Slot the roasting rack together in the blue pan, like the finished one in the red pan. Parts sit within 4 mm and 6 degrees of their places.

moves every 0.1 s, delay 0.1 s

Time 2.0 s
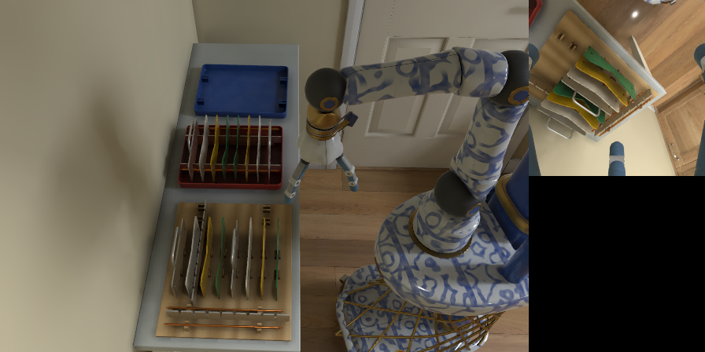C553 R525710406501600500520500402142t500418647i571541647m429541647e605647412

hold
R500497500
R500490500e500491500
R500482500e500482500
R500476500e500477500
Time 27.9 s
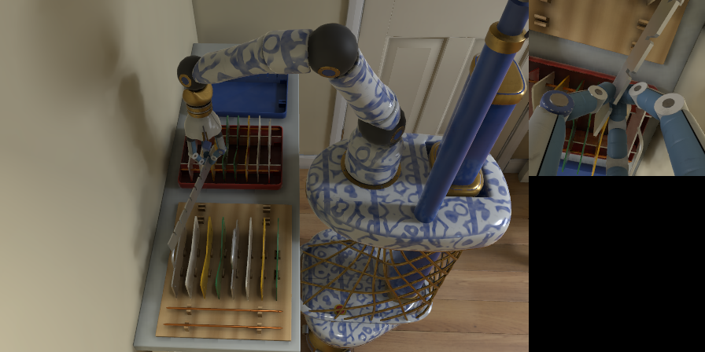C553 R462741447502598482406508534000t500491646i505504646m495504645e528645430

R521500544501519500500e510492512
R521500545501519500500e509493511
R521500544501519501500e507494512
R521500544501519501500
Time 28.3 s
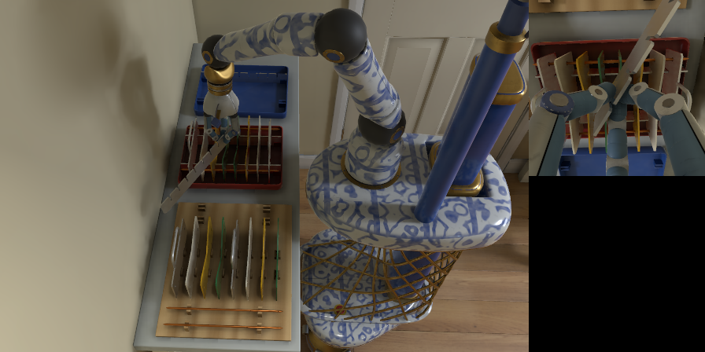C553 R471741465497598483420508559000t500491646i505504646m495504645e532642436

R522500544501520500500
R522500544500520500500
R521500544501519500500
R521500544501519500500
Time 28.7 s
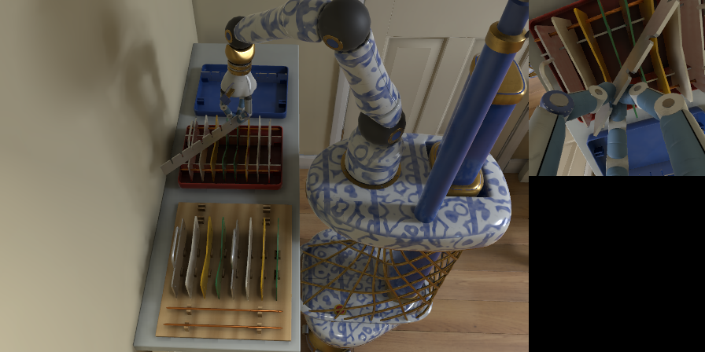C553 R480741483492598485440507579000t500491646i505504646m495504645e534639442

R521500544501519500500e492503509
R521501544501520500500e489504510
R521501544501520500500e489504512
R521500543501519501500e488505514
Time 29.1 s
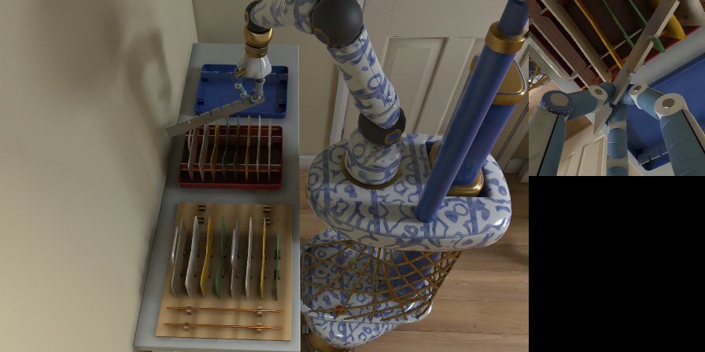C553 R489742501488599489465506593000t500491646i505504646m495504645e532640446

R520501541501519501500
R518502537501519501500
R514503529501519500500
R512507525501517500500
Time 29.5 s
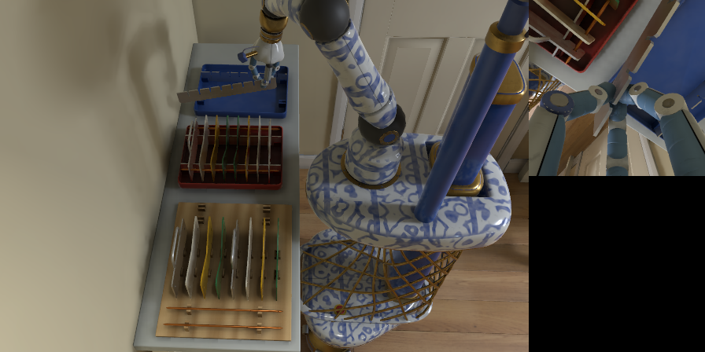C553 R496742518484599493492506599000t500491646i505504646m495504645e526643453

R512516529501512500500
R513527533500506500500
R510536530e476521532
R506538522e479522529
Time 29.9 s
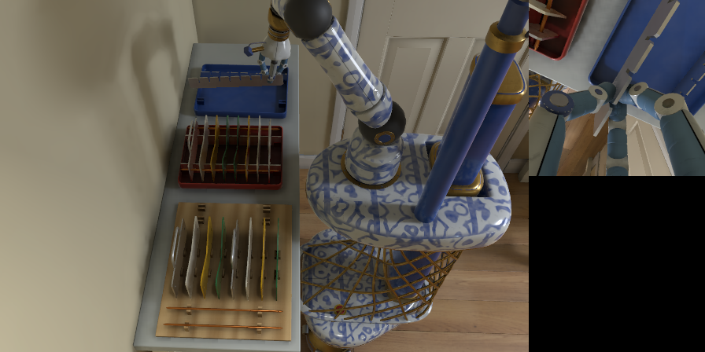C553 R501751530484599495507506600000t500491646i505504646m495504645e519648461

R503532514e485518522
R502523508e491511514
R501511503e496505506
hold
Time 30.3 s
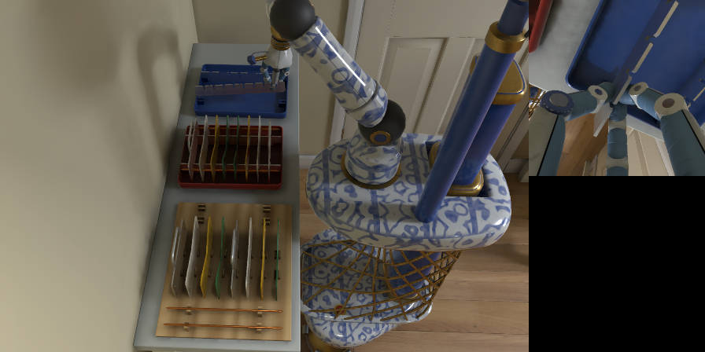C553 R503763536484599496507506600000t500491646i505504646m495504645e512655471

hold
hold
R499500500500500501500
R500502500501500502500
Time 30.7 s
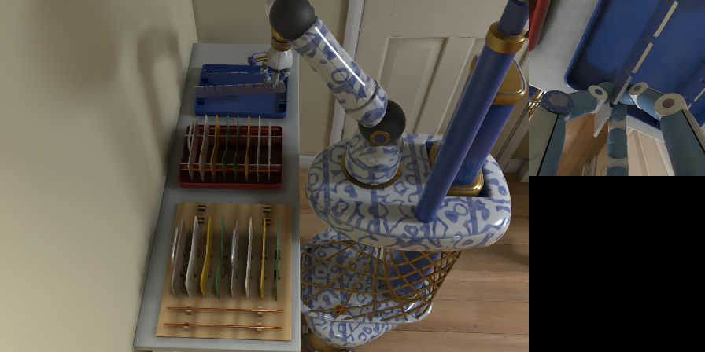C553 R503763536484599496506505600000t500491646i505504646m495504645e512656472

R504508501502500503500
R506514502502500504500
R504516503502500504500
R501515501501500502500
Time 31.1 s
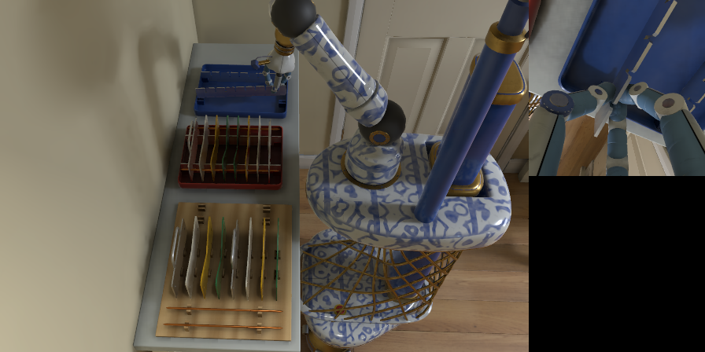C553 R504767537480598498506503600000t500491646i505504646m495504645e513656474

R499513500
R498513500
R499512500500500501500
R500512500500500502500
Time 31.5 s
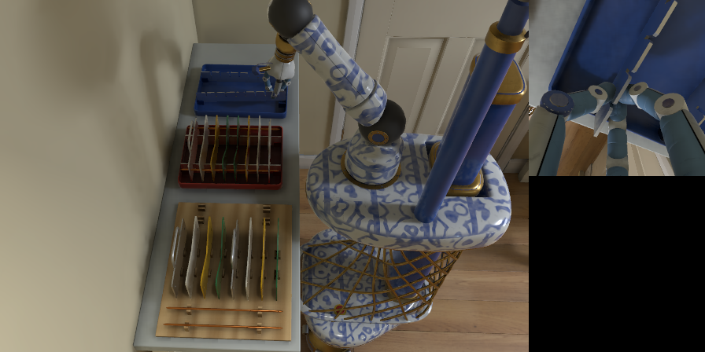C553 R503773537479598499506503600000t500491646i505504646m495504645e511658477

R501513500500500503500
R502511500501500504500
R501506500
hold
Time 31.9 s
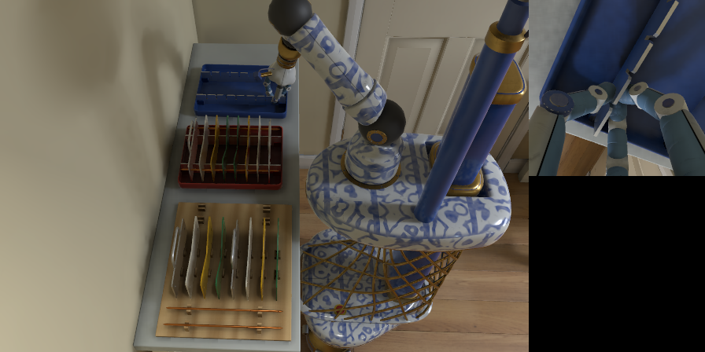C553 R503778537475597500506502600000t500491646i505504646m495504645e511660481

R500500500
hold
Rt500515492i482489487m517489488
Rt500504498i495497497m504497497
Rt500499500i501500500m499500500
